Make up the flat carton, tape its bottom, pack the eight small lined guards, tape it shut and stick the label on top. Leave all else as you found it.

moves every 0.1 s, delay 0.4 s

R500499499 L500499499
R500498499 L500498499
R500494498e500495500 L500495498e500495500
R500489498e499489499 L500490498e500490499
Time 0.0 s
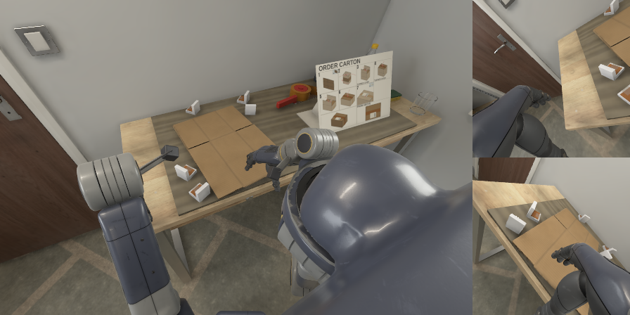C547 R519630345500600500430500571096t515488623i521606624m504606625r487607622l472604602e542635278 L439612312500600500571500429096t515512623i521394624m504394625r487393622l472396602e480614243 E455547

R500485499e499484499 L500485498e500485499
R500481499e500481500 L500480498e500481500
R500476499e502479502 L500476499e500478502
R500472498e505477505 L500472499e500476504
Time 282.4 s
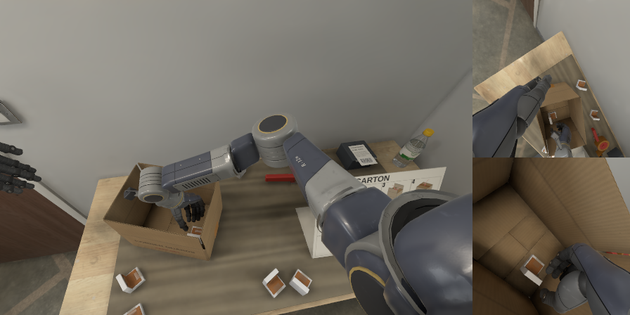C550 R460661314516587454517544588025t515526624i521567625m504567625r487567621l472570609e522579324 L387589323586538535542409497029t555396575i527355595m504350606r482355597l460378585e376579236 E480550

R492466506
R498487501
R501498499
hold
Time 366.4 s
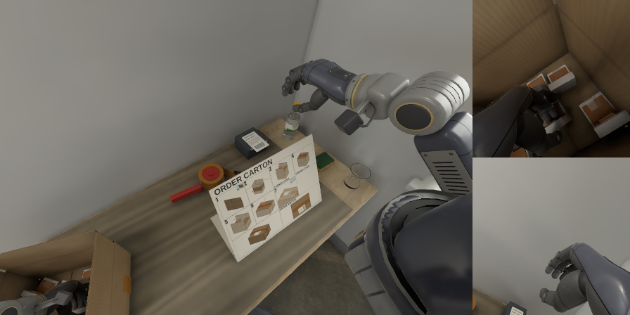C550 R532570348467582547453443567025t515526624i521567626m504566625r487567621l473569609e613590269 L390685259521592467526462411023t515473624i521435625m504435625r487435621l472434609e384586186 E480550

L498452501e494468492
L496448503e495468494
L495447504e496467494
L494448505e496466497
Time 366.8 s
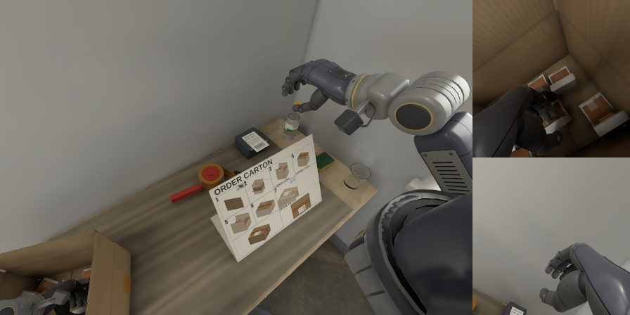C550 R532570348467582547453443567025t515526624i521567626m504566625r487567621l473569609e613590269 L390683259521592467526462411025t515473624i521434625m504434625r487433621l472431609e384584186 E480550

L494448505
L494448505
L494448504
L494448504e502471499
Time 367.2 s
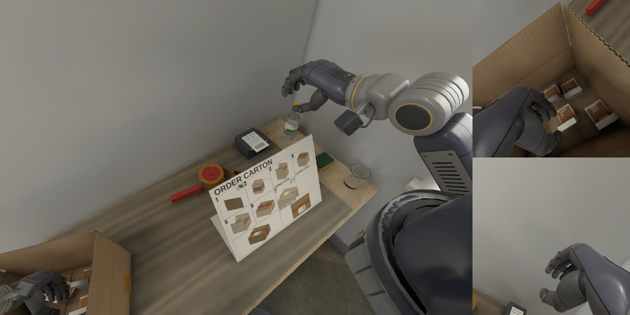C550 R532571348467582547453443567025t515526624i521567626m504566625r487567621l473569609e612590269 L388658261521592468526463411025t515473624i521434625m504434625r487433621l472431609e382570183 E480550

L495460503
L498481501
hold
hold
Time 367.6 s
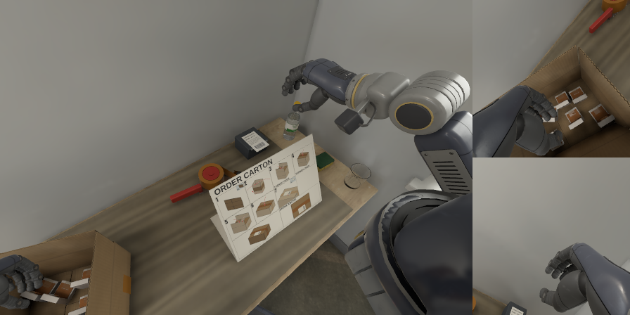C550 R532570348467582547453443567025t515526624i521567626m504566625r487567621l473569609e613590270 L385635263521592468526463411025t515473624i521434625m504434625r487433621l472431609e382557181 E480550

hold
hold
B500499499
B503491494
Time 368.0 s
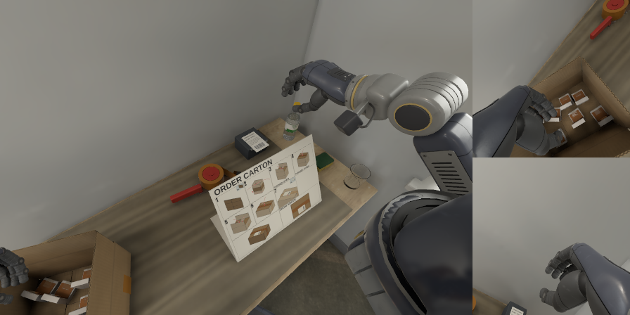C550 R532571348467582547453443567025t515526624i521567626m504566625r487567621l473569609e612590269 L384628264521592467526463411025t515473624i521434625m504434625r487433621l472431609e382552181 E480550

B508477485
B512464477
B513458473
R508503505 L507497505 B512462476
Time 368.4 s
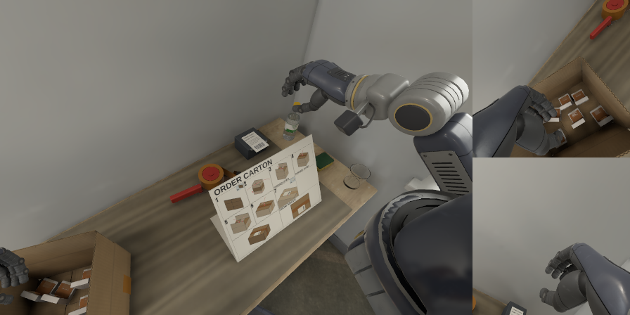C550 R532571348467582547453443567025t515526624i521567626m504566625r487567621l473569609e612590270 L384628264522592467525462411025t515473624i521434625m504434625r487433621l472431609e383552181 E480550

B509474484
B504488492
B505489492
B510478484
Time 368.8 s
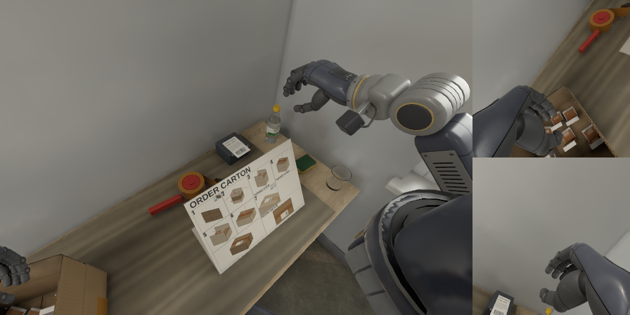C550 R533571348467582547453443567025t515526624i521567626m504566625r487567621l473569609e610590268 L385628264521592467525462411025t515473624i521434625m504434625r487433621l472431609e381551178 E480550

B516465476
B518461473
B516465477
B509479486
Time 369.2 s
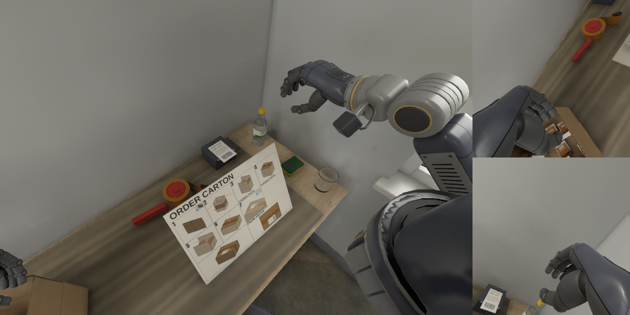C550 R531571347467582547453443567025t515526624i521567626m504566625r487567621l473569609e612590269 L383628263521592467526463411025t515473624i521434625m504434625r487433621l472431609e382552180 E480550

B505489493
B507487490
B514475481
B520466474
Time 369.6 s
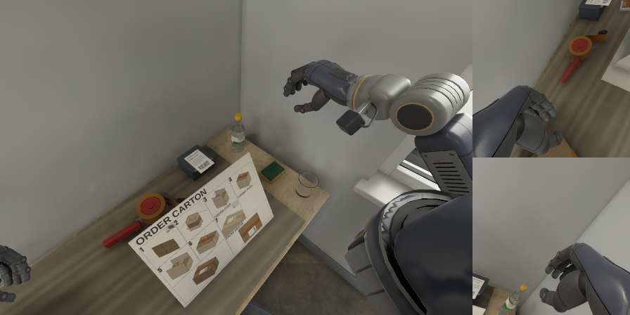C551 R532572347466582546454443568025t515526624i521567626m504566625r487567621l473569609e608590265 L384627263520592466526462411025t515473624i521434625m504434625r487433621l472431609e378551176 E480550

B521464473
B517470479
B509484489
hold
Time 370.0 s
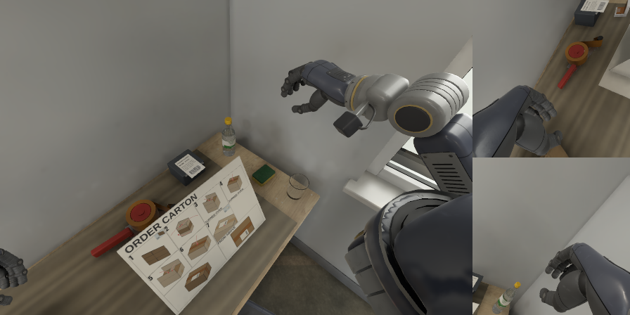C550 R532569348468582548452442566025t515526624i521567626m504566625r487567621l473569609e615590274 L385629265523592469525463410025t515473624i521434625m504434625r487433621l472431609e386552183 E480550

hold
hold
hold
hold
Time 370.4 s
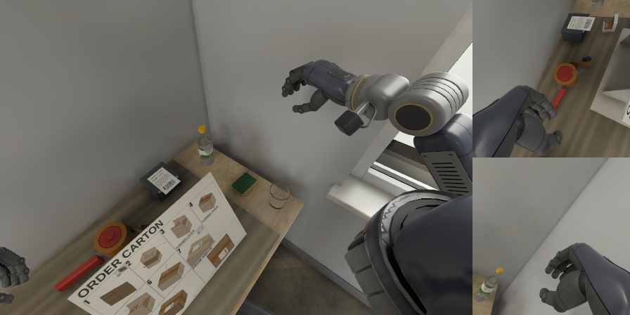C551 R531573346466582545454443568025t515526624i521567626m504566625r487567621l473569609e608590263 L383627262520592466526461411025t515473624i521434625m504434625r487433621l472431609e378551176 E480550

hold
hold
hold
hold
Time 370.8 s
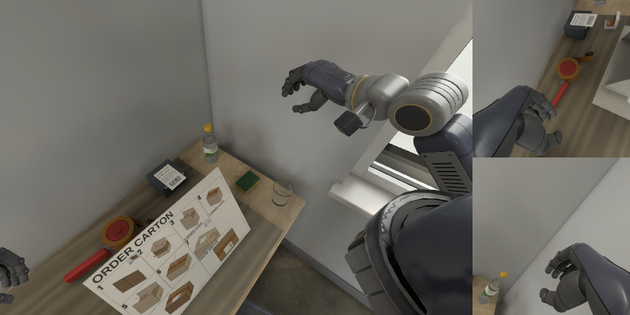C550 R532570348468582547453443567025t515526624i521567626m504566625r487567621l473569609e614590271 L385628265522592468525463411025t515473624i521434625m504434625r487433621l472431609e384552183 E480550

R482498499495497495500t500498500i500502500m500503500r500502500l500502500
R469499506490493491500t500497500i500503500m500504500r500504500l500504500
R463500511488492489500t500493500i500507500m500507500r500507500l500507500 L501500503
R463500510488493489500t500497500i500503500m500503500r500503500l500503500e486452555
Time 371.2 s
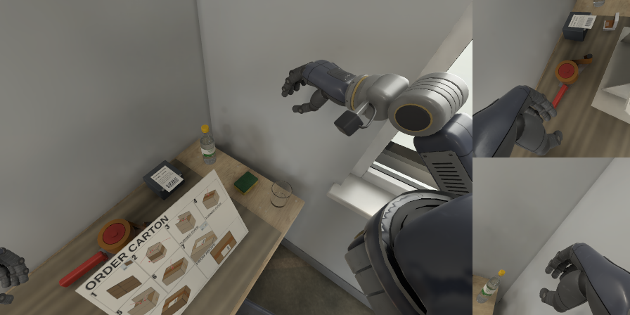C550 R532571347467582547453443567025t515526624i521567626m504566625r487567621l473569609e612590269 L384628263521592467526462411025t515473624i521434625m504434625r487433621l472431609e382552181 E480550

R463499507488493489500t500494500i500505500m500506500r500505500l500505500e479453550
R464497504489493490500t500496500e472460546
R465497503489493490500e466465542
R465499504489492490500e463470538
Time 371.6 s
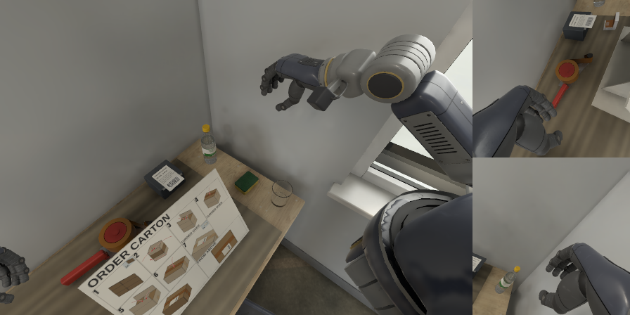C550 R519571350475592531440460569035t515522624i521572626m504572625r487573621l473575609e612576286 L384628264521592467526462411025t515473624i521434625m504434625r487433621l472431609e382552181 E480550

R466501506489492490500
R467505506489493490500
R470511506489493490500
R474518504491494491500
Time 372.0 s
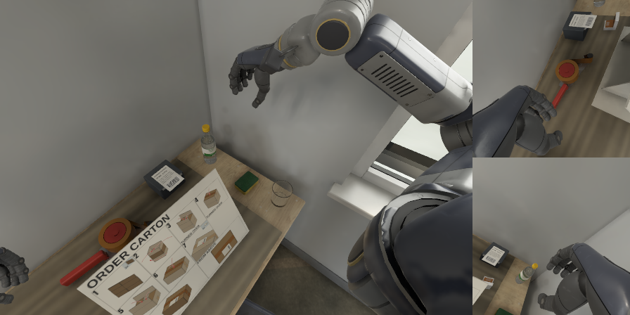C550 R503571352488599512428483567043t515518624i522576626m504576625r487576621l473578609e600558307 L384628264521592467526463411025t515473624i521434625m504434625r487433621l472431609e382552181 E480550

R479526503494496494500
R484533502496497496500e481511510
R488541501497498497500e487515507
R490547501498498498500e489520506
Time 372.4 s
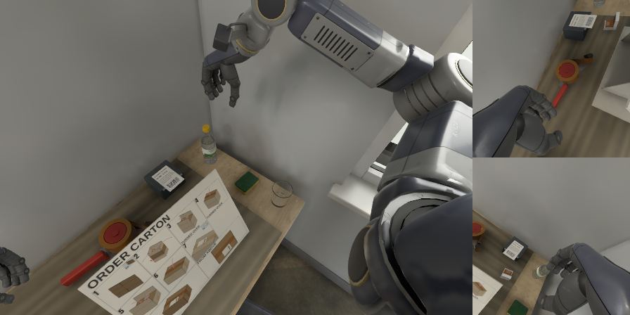C550 R491574354502600496420504560044t515518624i522576626m504577625r487577621l473578609e582549320 L384628264521592467526462411025t515473624i521434625m504434625r487433621l472431609e382552181 E480550

R491550502497498498500e491524505
R492550502497498498500e490522504
R491550501497498498500
R491549501498498497500
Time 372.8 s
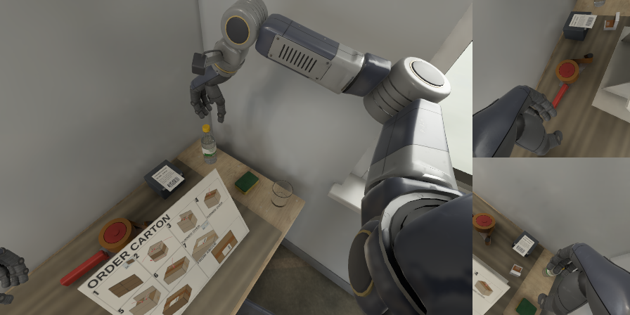C550 R483588355511599488418515555044t515518624i522576626m504577625r487577621l473578609e573553325 L384628264522592467526463411025t515473624i521434625m504434625r487433621l472431609e383552181 E480550

R491549500498498497500
R492550500497498498500e485523501
R492550501497498498500e482521501
R491549501498498497500e480522500
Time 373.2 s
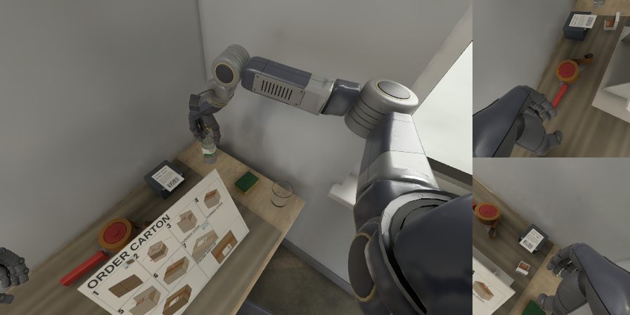C550 R479610356515598484417521552044t515518624i522576626m504577625r487577621l473578609e568563327 L384628264522592467526462411025t515473624i521434625m504434625r487433621l472431609e383552181 E480550

R491550501498498497500e477523499
R491550501497498498500e477523497
R492549501497498498500e474523496
R492549501498498497500e472522494
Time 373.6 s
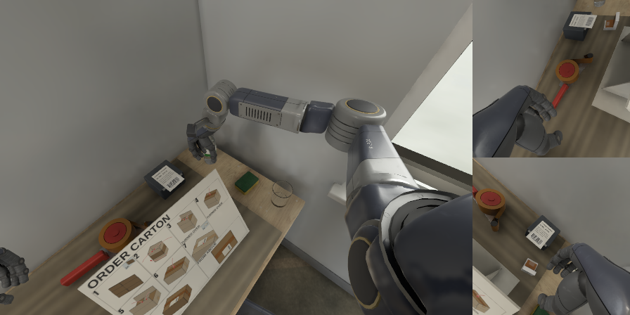C550 R474635356520596479416528547044t515518624i522576626m504577625r487577621l473578609e561573328 L384628264521592467526462411025t515473624i521434625m504434625r487433621l472431609e383551181 E480550

R491550502498498498500e468522492
R492546501498499498500e466520492
R496528500
R499508500500500500500
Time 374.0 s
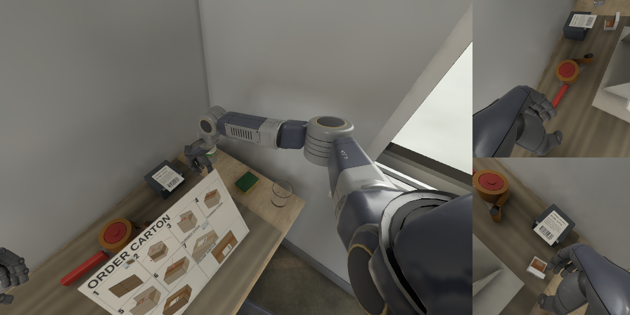C550 R470658357525593475416534543044t515518624i522576626m504577625r487577621l473578609e550583327 L384628263521592467526462411025t515473624i521434625m504434625r487433621l472431609e383552181 E480550

R501499500
hold
R502501499
R502515499
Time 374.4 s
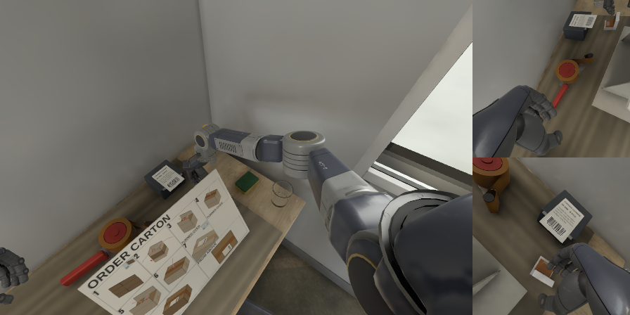C550 R468673357529592473417538541044t515518624i522576626m504577625r487577621l473578609e538591323 L384628263522592467526462411025t515473624i521434625m504434625r487433621l472431609e383552180 E480550

R502529500500502501500
R501531499
R501525499
R502514499
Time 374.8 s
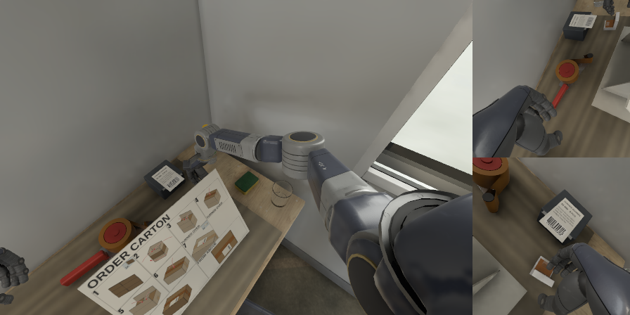C550 R467674358528592473417538541044t515518624i522576626m504577625r487577621l473578609e538591323 L384628263521592467526462411025t515473624i521434625m504434625r487433621l472431609e383551181 E480550

R502504499501500500500
hold
Rt500505500i499495500m499497501r500496500l500497500
Rt500513500i499487500m500489501r500488500l500489500
